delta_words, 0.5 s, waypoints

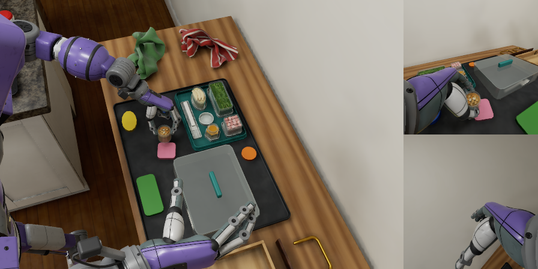R 36 520 209, 38 13 92, 93 -7 -37, 96, tips 15 -12 123, 21 106 124, 4 106 125, -13 107 122. L -84 955 606, 8 86 -50, -99 -1 -17, 36, tips 15 -21 124, 24 -72 125, 7 -73 125, -10 -42 56. Base. Camera 1897, 3 85 53, 100 -4 0

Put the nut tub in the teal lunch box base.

R right 0 L right 102 up 7 away 70 tipaway 1 ccw 24 close 15t502481495i499509498m500509497r500500500
